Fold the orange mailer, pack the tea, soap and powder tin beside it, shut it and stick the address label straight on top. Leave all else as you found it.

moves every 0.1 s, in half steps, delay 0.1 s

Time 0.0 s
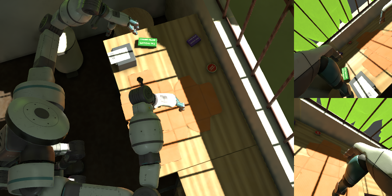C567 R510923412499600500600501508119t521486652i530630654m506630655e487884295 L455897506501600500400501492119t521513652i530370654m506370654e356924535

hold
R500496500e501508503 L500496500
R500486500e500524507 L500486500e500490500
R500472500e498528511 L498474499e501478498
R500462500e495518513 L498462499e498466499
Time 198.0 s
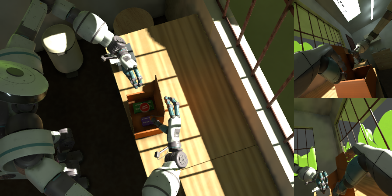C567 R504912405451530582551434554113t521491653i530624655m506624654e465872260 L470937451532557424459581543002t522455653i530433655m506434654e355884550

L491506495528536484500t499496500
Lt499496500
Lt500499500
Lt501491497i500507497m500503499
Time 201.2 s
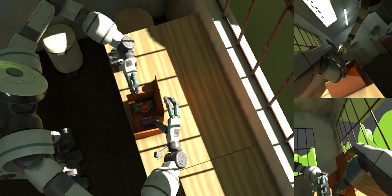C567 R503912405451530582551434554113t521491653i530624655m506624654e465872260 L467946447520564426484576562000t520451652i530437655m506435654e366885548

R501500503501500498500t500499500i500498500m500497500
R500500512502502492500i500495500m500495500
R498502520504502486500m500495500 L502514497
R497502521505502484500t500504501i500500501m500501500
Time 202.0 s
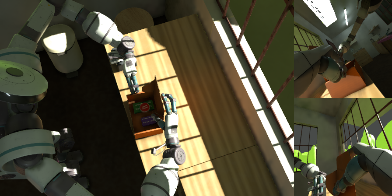C567 R502912410458534584541425551106t522494654i530620656m506621654e465875262 L467946447520564426484576562000t520450652i531436655m506435654e366885548

R498500511507500476500
R490502506507500472500t499504500i500498500m500498500
R484502500508500467500t499505500i500497500
R480502495507500465500t499506500i500496500m500497500 Li499502499
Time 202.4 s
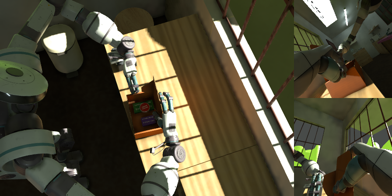C567 R501912412465537586526416547102t523497654i530618655m506620654e465878263 L467946447520564426484576562000t520450652i531436655m506435654e366885548

R478502494507500465500t499507500i500495500m500497500
R482504494508498467500t499507500i500494500m500496500 Lt501498500
R488506493507498472500t499508500i500494500m500496500e495500493 Li500503500
R490506494506498474500t498507500i500493500m500495500 L502516497
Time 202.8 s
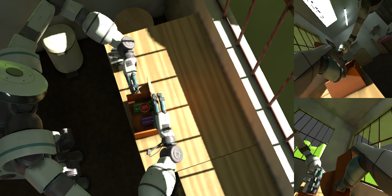C567 R497912411475540588504410543092t524503654i529615655m506617654e463880260 L467946447520564426484576562000t520450652i530436654m506435654e366885548

R491506495505498475500t498507500i501493500m500495500 Li500503499
R494508494505498475500t497507500i501492500m500495500 Lt502498500
R494510494505498475500t497507500i501492501m500496500 Lt502498499
R494510494506498474500t496508500i501492501m500496500
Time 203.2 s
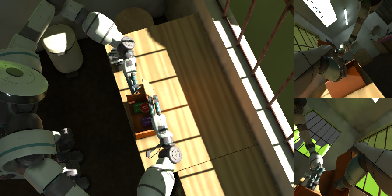C567 R494913410482540590488409539083t526508654i528612655m506611654e462880259 L467946447520564426484577562000t520451653i530439654m506433655e366886548

R496510495504500473500t496507499i501491500 Lt502497499
R498510496504500473500t495507499 Li500499500
R496510495504498473500t495507499i501490500m500498500 L500514496t501497499
R496510495504498473500t494508499i501489500m500496500 L500516496i501498500
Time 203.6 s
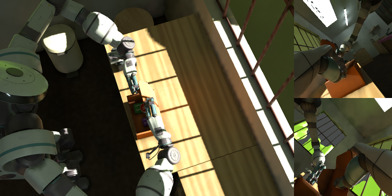C567 R493915409490539591472411535077t528512654i528610655m506607654e460882258 L467946447520564426484577562000t520453653i530440654m505432655e366886548

R496510495506498471500t494508499i501488500m500495500
R499512495506498474500t494508499i501487500m500495500
R500512496505498475500t494509499i501488499m500495499e502498501
R502510497504498477500t494508499i501488499m500495499 Lt501497499
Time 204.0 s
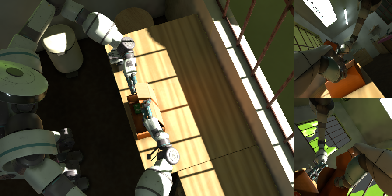C567 R491917408497537593456416532067t528517653i528606655m506602654e459883257 L467947447520564426484577562000t520453653i530440654m505431656e366886548

R502510497504498477500t495508499i501488499m500495499 Li500497500
R503512495504500477500t494508499i501488500m500495500
R503512495504500477500
R502512497504498477500t495506499i501489499m500496500
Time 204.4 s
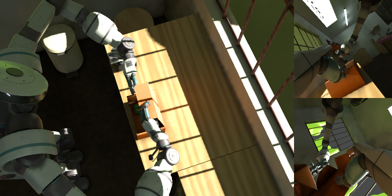C567 R491918408503534594443423529053t527525653i528599654m506596653e459883257 L467947447520564426484577562000t519453653i530440654m505431656e366886548

R502510497503498479500t496505499i501489499m500495500 Lt501498499
Rt496505500i501490499m500495500
Rt497504500i501491499m500496500
Rt498504500i501491499m500496500
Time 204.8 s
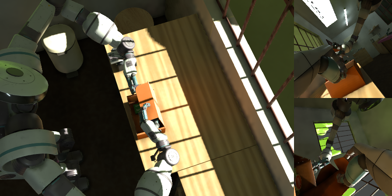C567 R491919407507531595433431527040t525531652i529592654m506591654e458884257 L467947447520564426484577562000t519453652i530440654m505431656e366886548

Rt498504499i501490499m500496500
Rt498504499m500496500
R505504496t498498500i500496499m500501500
R504504493t498486502i500507500m500511501
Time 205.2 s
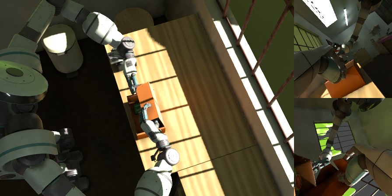C567 R491919407506531595433431527031t523536651i530588654m506586654e459884257 L467947447520564426484577562000t519453652i530440654m505431656e366886548

R504504493t498476502i500516500m500518501
R502504492t499476502i501516501m500516501
R502504492t499480500i501513500
R503502495t499486499i501507500
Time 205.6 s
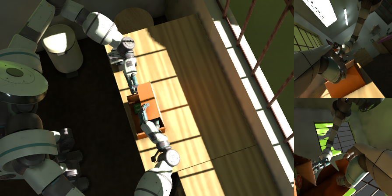C567 R491919406506531595433431527063t522518653i529602655m506601655e458883256 L467947447520564426484577562000t519453652i530440654m505431655e366886548

R503502495t498489499
R504502493 Li501496500
R502502492t498497500i500502500
R502502492t499507500i500497500m500497499
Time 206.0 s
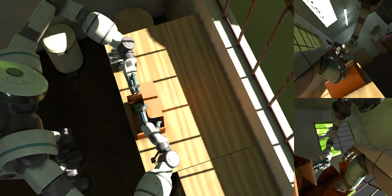C567 R491919404506531595433431527081t522506653i530609655m506606655e457883255 L467947447520564426484577562000t519453652i530440654m505431656e366886548

R502502492t500514500i500494500m500495499
R504500493t500517500i500491500m500494499
R504500493t499510500i500495500m500496499
R504502493t499505500i500496500m500494500
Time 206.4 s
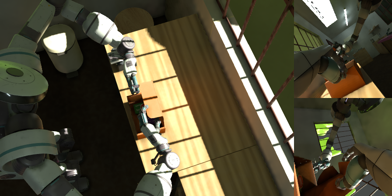C567 R491919403506531595433431527067t523517653i530604655m506604654e456883254 L467947447520564426484577562000t519453652i531440654m505431656e366886548

R502502492i500497500m500494500
R502502492t499500500
R504500481t499497500i500501500m501497500
R508498467t499491500i500505500m501504500
